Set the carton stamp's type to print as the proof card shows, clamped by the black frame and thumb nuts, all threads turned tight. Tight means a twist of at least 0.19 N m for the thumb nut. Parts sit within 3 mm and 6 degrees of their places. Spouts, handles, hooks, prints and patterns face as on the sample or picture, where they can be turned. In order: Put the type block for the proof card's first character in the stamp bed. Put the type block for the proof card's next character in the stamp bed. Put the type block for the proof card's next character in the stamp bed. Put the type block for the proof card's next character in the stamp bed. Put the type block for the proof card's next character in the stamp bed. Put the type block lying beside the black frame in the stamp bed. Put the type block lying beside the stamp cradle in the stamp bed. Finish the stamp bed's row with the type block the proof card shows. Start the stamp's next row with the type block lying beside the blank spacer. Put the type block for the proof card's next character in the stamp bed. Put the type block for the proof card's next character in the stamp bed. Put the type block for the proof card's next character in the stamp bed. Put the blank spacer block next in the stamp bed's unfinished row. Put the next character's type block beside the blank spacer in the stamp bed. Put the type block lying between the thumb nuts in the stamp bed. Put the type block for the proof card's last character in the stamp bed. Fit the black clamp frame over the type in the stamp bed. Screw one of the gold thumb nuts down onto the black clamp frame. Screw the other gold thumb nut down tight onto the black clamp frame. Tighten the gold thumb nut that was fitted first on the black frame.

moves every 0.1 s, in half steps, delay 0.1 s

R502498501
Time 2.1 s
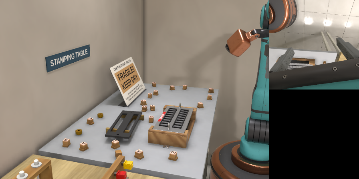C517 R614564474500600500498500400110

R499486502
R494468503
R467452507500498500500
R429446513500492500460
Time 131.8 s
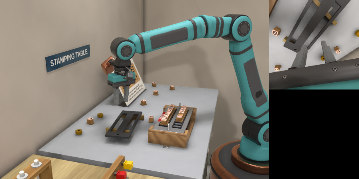C517 R481604540496600507415500448037

R395524534492624498500
R396532532491620500500
R398538533492610502500
R407546529494586503500
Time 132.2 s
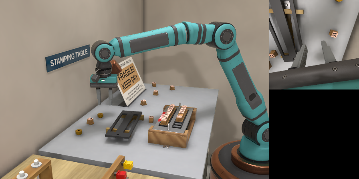C517 R464608545501600503401500516037

R420550525496560503500
R446546519497532501500
R469536510
R487520507
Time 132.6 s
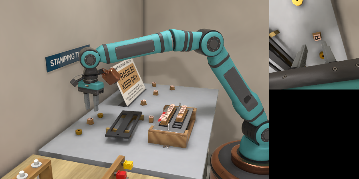C517 R450616549500600500416500554037

hold
R501502503
hold
hold
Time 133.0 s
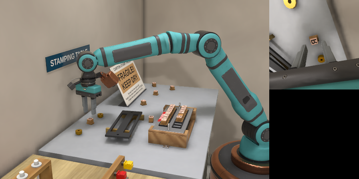C517 R448619549500600500417500555037

hold
R502514501
R502532501500498500500
R502548501500496500500
R502550501
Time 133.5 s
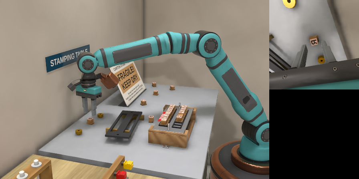C517 R448621549500600500417500555037

R502538501
R502524501
hold
hold
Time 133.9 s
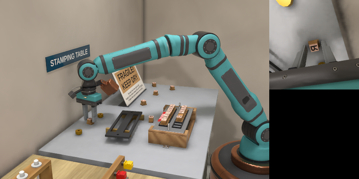C517 R448629549500600500416500554037

hold
R502496501500500500477
hold
hold
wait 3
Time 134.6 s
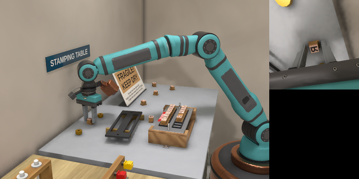C517 R448629549500600500416500554037

hold
hold
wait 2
R506476501
R515452497500496500500
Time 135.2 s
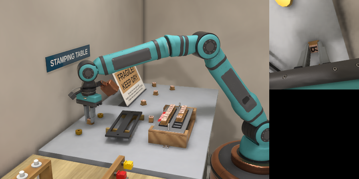C517 R448629549500600500416500554020

R544422486500474500500
R574404474500446500500
R594408465500412500500
R604420461499390502500
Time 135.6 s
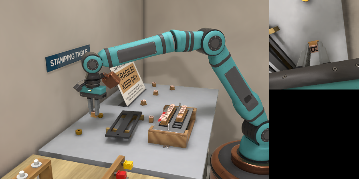C517 R455617546500600500407500538020

R608440461500376500500
R611452460500370500500
R613460460500368500500
R616466459500366500500
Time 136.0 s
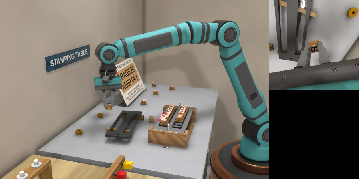C517 R472608540500600500405500470020

R616472459500366500500
R617478457500366500500
R617482457498366499500
R619486458498366499500
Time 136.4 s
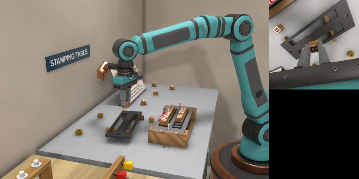C517 R491604532500600501452501412020

R619488458498366499500
R619492458497366501500
R619494458498366499500
R619496458498368499500
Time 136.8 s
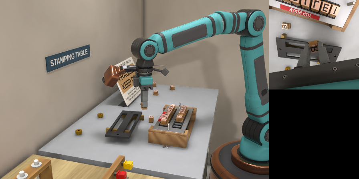C517 R510602525500600500526500404020

R620496456500370500500
R618498455498378499500
R612506459498402499500
R599516465498430499500
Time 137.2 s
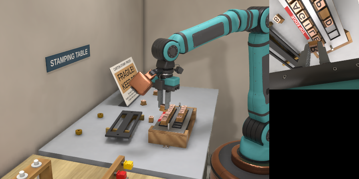C517 R530602518499600501584501446020

R573522476498460499500
R544526486
R522518494
hold
